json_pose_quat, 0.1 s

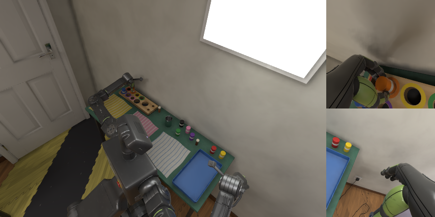R 337 -370 255, 0 0 -100, 100 0 0, 96, tips 15 -12 123, 21 106 124, 4 106 125, -13 107 122, -28 104 102. L 371 683 66, 1 0 -100, -51 -86 0, 25, tips 14 -25 124, 24 -66 126, 6 -64 125, -10 -43 56, -22 -41 51. Base. Camera -120 -431 1076, 42 55 -72, 83 -56 5
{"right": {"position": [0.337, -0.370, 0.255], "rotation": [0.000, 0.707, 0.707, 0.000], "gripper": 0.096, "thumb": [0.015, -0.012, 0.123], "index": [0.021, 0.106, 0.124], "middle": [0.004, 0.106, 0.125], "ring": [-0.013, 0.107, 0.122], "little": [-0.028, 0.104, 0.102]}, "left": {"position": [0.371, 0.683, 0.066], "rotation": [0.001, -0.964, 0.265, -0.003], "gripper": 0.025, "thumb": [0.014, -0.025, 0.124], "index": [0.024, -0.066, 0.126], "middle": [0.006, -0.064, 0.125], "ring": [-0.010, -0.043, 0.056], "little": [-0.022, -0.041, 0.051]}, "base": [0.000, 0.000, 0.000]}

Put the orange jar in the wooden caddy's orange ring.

{"right": {"rotation": [-0.001, 0.707, 0.707, 0.000]}, "left": {"position": [0.371, 0.683, 0.061], "gripper": 0.011, "thumb": [0.016, -0.040, 0.120], "index": [0.022, -0.058, 0.124], "middle": [0.006, -0.058, 0.123], "ring": [-0.010, -0.044, 0.056], "little": [-0.021, -0.041, 0.052]}}
